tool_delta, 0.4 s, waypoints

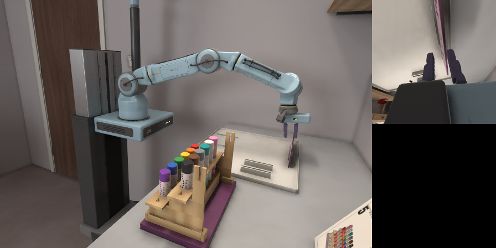R 419 278 846, 11 99 -4, 89 -12 -45, 24. Base. Camera 382, 1 28 96, 100 -4 0

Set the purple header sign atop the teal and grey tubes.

R543509525500500500500 B500500500
